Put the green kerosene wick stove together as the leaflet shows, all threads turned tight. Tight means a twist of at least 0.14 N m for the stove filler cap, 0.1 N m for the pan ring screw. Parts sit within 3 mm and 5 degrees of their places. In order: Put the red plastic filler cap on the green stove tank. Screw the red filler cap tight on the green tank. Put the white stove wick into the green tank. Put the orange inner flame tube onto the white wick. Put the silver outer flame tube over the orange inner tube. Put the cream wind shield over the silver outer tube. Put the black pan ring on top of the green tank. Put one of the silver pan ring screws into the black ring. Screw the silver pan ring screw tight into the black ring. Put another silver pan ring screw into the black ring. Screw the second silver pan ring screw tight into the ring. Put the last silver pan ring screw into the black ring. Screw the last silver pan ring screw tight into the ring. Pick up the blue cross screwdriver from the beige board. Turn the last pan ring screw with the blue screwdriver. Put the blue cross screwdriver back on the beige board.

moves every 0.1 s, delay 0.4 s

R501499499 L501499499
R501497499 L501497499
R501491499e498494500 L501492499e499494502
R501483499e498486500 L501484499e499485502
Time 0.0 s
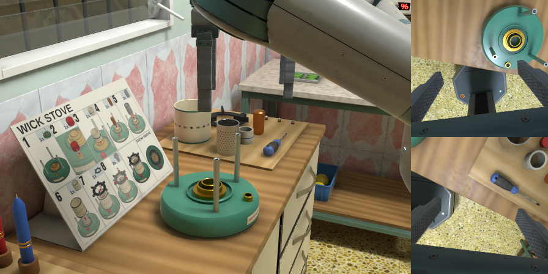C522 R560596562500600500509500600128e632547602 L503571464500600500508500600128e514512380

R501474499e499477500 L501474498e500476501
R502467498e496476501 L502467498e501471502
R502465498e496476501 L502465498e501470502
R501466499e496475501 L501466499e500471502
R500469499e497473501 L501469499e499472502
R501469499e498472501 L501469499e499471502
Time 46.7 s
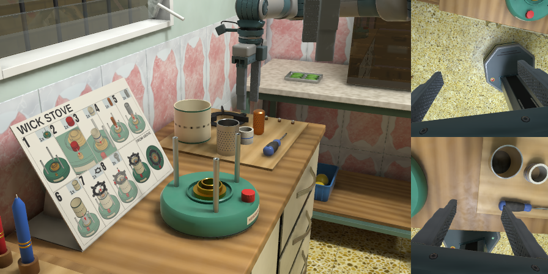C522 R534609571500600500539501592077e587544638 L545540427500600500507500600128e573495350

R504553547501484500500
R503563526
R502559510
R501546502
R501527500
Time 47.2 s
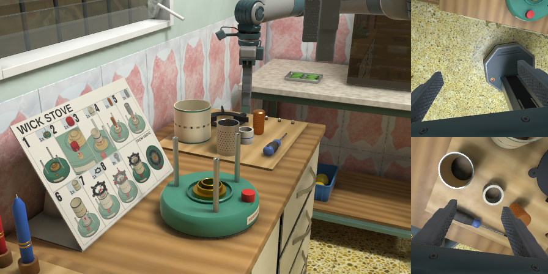C522 R536618598500600499508501600077e606544648 L545540427500600500507500600128e573495350

R501513499500500501500
hold
hold
hold
hold
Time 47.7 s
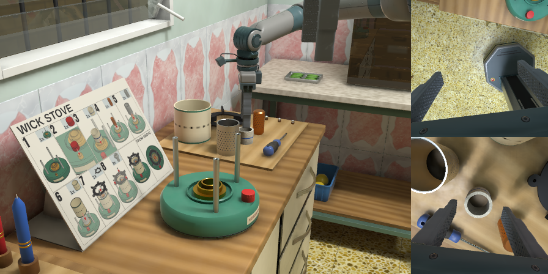C522 R537637602500600500503500600077e607550647 L545540427500600500507500600128e573495350

hold
hold
R501498498
hold
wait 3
R501503499
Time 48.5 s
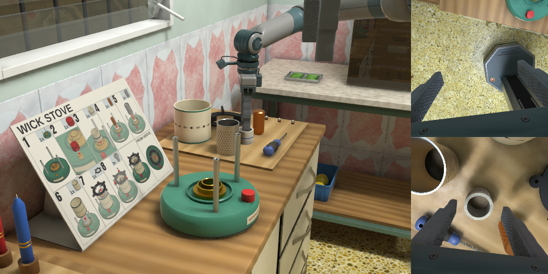C522 R537638602500600500503500600077e607550647 L545540427500600500507500600128e573495350

R501507499
R501514499
R501519499
R501519499
R501516499
hold
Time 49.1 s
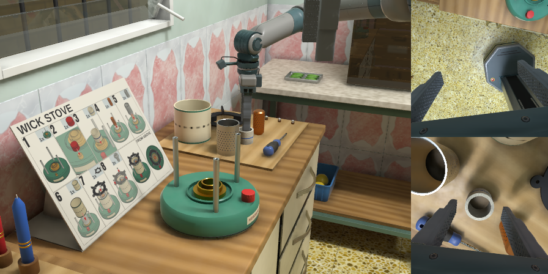C522 R537639602500600500503500600077e606551647 L545540427500600500507500600128e573495350

R501504500
hold
hold
hold
R501499500500500500493
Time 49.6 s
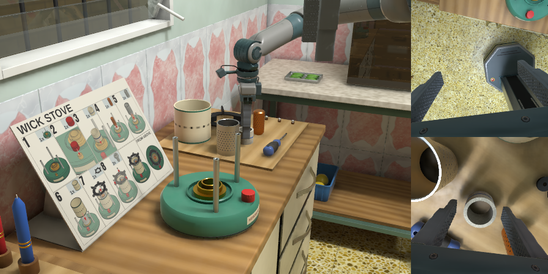C522 R537645602500600500503500600077e606553646 L545540427500600500507500600128e573495350

hold
hold
R501499499500500500493
hold
R501499499500500500493
hold
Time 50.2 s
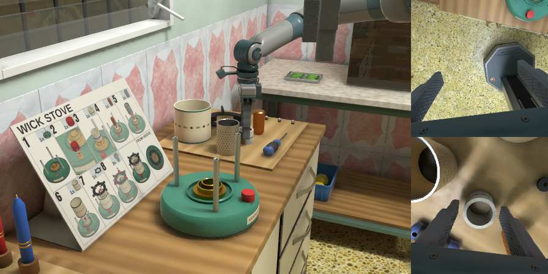C522 R537645602500600500503500600070e606553646 L545540427500600500507500600128e573495350

R501499500500500500493
hold
R501499500500500500493
hold
R501499499500500500493
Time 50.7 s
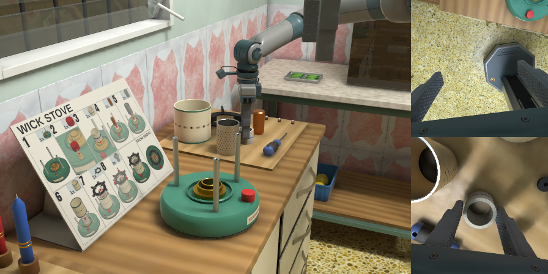C522 R537645602500600500503500600052e606553646 L545540427500600500507500600128e573495350

R501495499
R501490499
R501484500
R501480500
R501482500
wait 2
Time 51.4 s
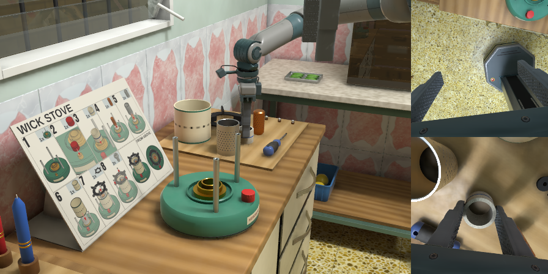C522 R537643602500600500503500600052e606553646 L545540427500600500507500600128e573495350

R501497499
hold
hold
R501490499
R501480500
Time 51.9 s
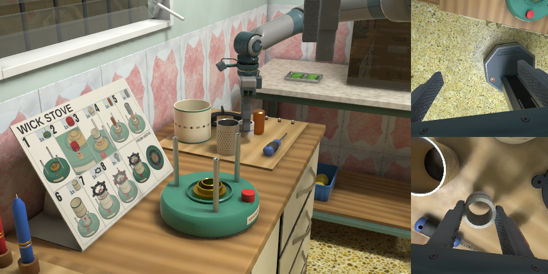C522 R537639602500600500503500600052e607551647 L545540427500600500507500600128e573495350

R501461500e501485503
R501444498e499478503
R498433490
R495431477500502500500
R490442458500504500500
R485456441500505500500
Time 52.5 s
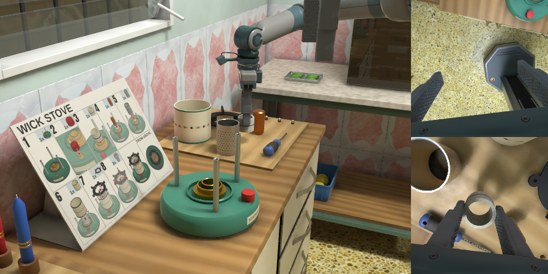C522 R537630602500600500503500600052e607548648 L545540427500600500507500600128e573495350

R482468429500506499500
R480473423500507499500e436497463
R479475421500507500500
R480475421500507500500
R480475421500507500500
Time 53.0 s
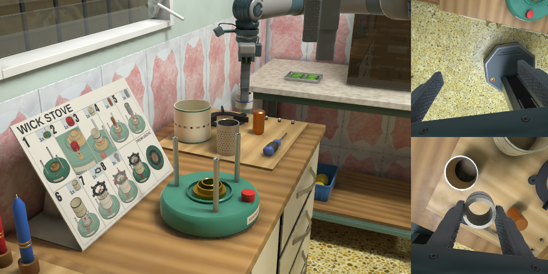C522 R532610587500600500508500600052e596543643 L545540427500600500507500600128e573495350

R480475421500508500500
R480476421500508500500
R480476421500508501500
R480475421499507501500e451487436
R480475421499507501500
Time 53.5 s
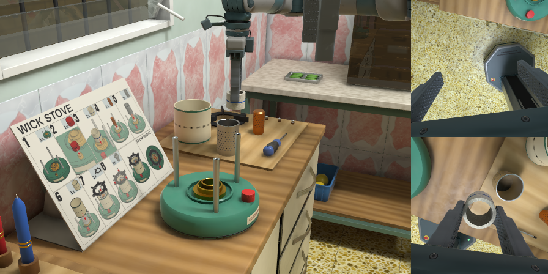C522 R523600557500600500518500598052e572541626 L545540427500600500507500600128e573495350

R480475421499507501500
R480476421500507500500
R480476422500507501500
R481481424500507501500
R484502436499506501500
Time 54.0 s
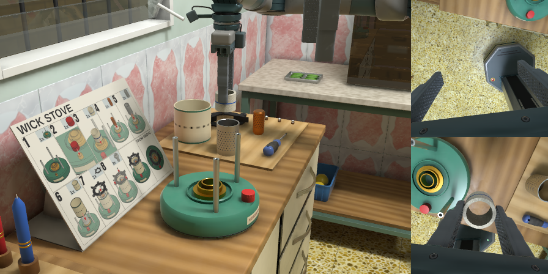C522 R514591527500600500528500596052e552537602 L545540427500600500507500600128e573495350

R488529452499505501500
R493556472e495531474
R497572488e500540488
R500578497e504545497
R501577501e505544498
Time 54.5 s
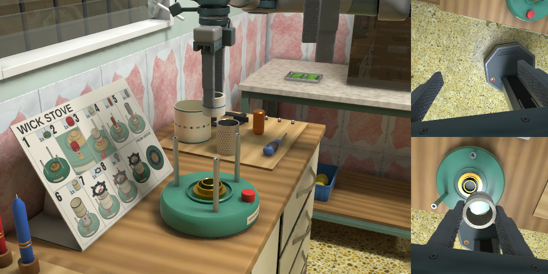C522 R507588499500600501536499593052e541534576 L545540426500600500507500600128e573495350

R502563501
R501546501
R501526501
R502513501
hold
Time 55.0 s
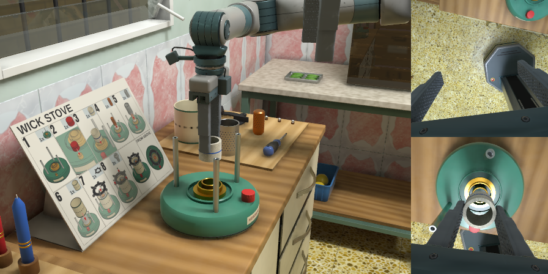C522 R505618496500600500537500593052e542549573 L545540427500600500507500600128e573495350

hold
hold
R501499501
hold
hold
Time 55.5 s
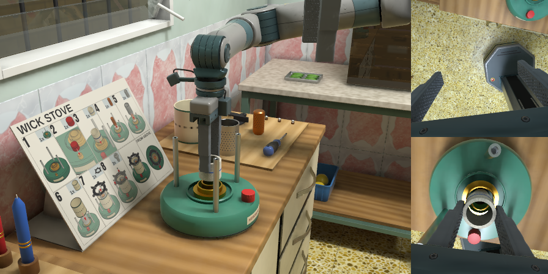C522 R505623496500600500537500593052e543553573 L545540427500600500507500600128e573495350

R501498502
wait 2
R501503502
R501507503
R501512503
R501515502
R501516502
R501516501500500501500
